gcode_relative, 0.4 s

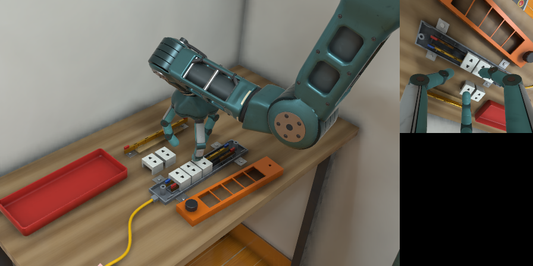R 428 8 65, 0 1 -100, -4 100 1, 57, tips 0 -36 152, 32 19 152, -32 19 153. Base. Camera -174 577 733, 57 -56 -61, -67 -74 5

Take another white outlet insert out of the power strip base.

G91 G1 X-20.7 Y-10.5 Z-26.9 A-0.7 B-0.1 C0.0 S57.3
